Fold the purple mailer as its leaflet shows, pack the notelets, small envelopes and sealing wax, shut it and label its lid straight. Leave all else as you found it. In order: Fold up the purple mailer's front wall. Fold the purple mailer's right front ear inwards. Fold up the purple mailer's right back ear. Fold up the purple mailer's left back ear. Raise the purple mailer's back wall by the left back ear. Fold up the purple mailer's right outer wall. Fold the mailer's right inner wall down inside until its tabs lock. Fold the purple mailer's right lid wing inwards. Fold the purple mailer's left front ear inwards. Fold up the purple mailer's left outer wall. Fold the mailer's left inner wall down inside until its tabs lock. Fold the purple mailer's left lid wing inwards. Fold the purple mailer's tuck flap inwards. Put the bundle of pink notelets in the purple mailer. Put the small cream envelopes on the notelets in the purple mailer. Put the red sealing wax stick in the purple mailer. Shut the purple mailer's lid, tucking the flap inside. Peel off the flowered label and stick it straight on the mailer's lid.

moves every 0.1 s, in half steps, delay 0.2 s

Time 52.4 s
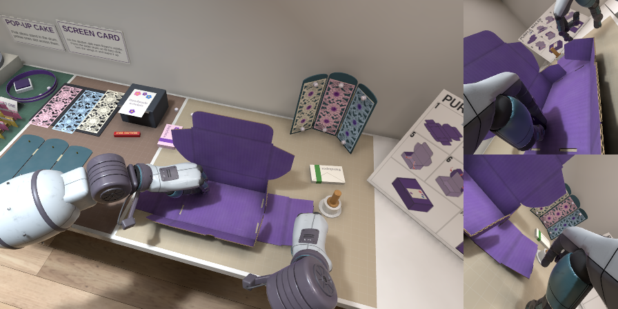C550 R551674321539591514520477595046t522512653i521604654m509554593e550625177 L482681364532589531411540479000t515448650i526431656m509444578e336653303

hold
R506494505495492503500t500503500i500498500
R509486508490482510500t500506500i500494500
R515476510487474515500
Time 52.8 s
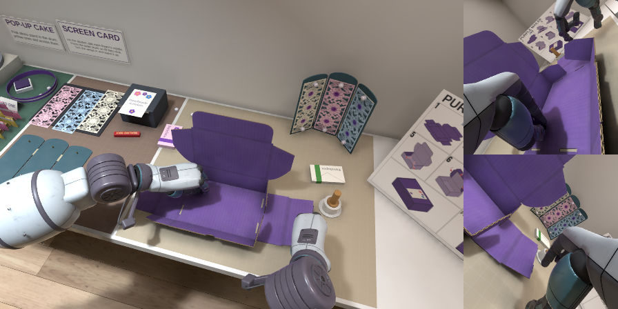C550 R551674321538591513518478596046t522513653i521603654m509554593e551624177 L482681364532589531411540479000t515448650i526431656m509444578e336653303

R517474511486470517500t500505500i500495500
R518470512485468519500t500504500i500497500
R517470514484468520500t500512499i501488499m500500497
R517470514482468519500t500501500i500499500m500500501
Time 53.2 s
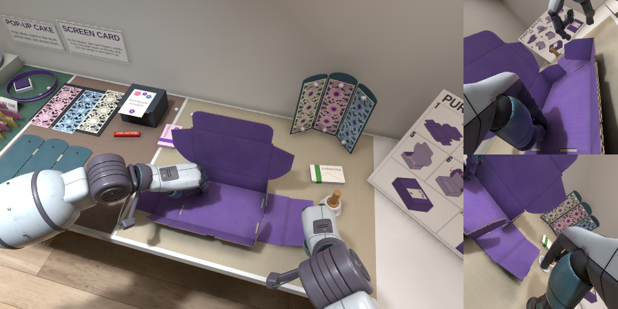C550 R553668322526596511499489599036t522519653i521597654m509554593e565602181 L482681364532589531411540479000t515448650i526431656m509444578e336653303

R517472517482468519500t500505500i500494500m500500499
R516476518486468517500t500498501i500502501m500500502
R513482521489466517500
R509492520494462513500i500502500
